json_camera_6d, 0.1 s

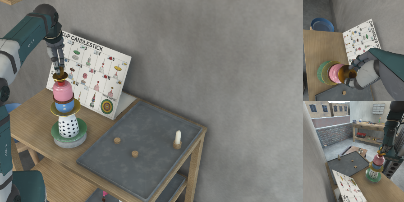R -343 -118 1329, 9 93 35, -6 -34 94, 25, tips 15 26 124, 23 66 125, 6 67 125. Base. Camera 1121, 3 -77 -64
{"arm": {"position": [-0.343, -0.118, 1.329], "rotation": [-0.995, 0.101, -0.022, -0.056, -0.345, 0.937], "gripper": 0.025, "thumb": [0.015, 0.026, 0.124], "index": [0.023, 0.066, 0.125], "middle": [0.006, 0.067, 0.125]}, "base": [0.000, 0.000, 0.000]}

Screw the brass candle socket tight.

{"arm": {"position": [-0.341, -0.117, 1.328], "rotation": [-0.911, -0.320, 0.259, 0.354, -0.285, 0.891], "gripper": 0.010, "thumb": [0.016, 0.037, 0.122], "index": [0.023, 0.063, 0.124], "middle": [0.006, 0.062, 0.124]}, "base": [0.000, 0.000, 0.000]}
